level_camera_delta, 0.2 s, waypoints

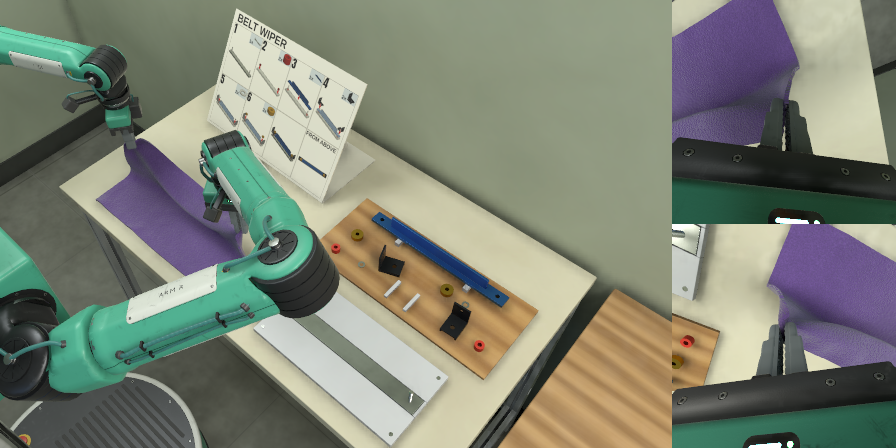R -206 1015 795, 0 100 -1, -99 0 11, 4. L -483 1014 1043, -1 100 0, -23 0 97, 4. Base. Camera 1131, -1 79 62, 100 1 0

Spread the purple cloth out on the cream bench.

R526536528501500500496 L527535528501500499499
